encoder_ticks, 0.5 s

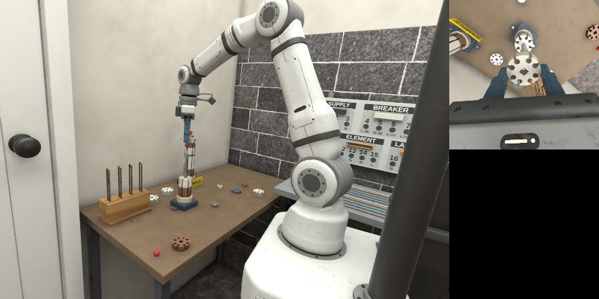R joints 17 20 98 1 63 -52, 555 -148 281, 0 1 -100, -58 82 1, 51. Torso joints 449. Base. Camera 42 585 450, 42 -88 -23, -89 -45 9
2240,2274,3159,2055,2763,1452,51,449,0,0,2048

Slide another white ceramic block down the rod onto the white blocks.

2244,2311,3216,2064,2661,1442,48,449,0,0,2048
